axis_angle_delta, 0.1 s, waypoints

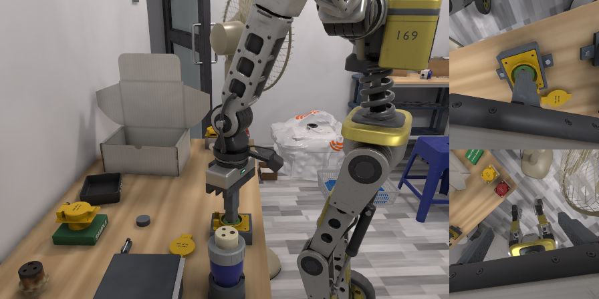R 340 -30 433, 0 0 -100, 0 -100 0, 110. L 173 522 48, 0 0 -100, 6 100 0, 0. Base. Camera -103 1046 449, 45 -80 -39, -87 -48 0

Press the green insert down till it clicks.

right position: 0.0 0.0 0.1
left position: 0.0 0.0 0.4; rotation: 0.95 0.09 0.28 0.1; gripper: 0.1
base: 0.0 0.0 0.0
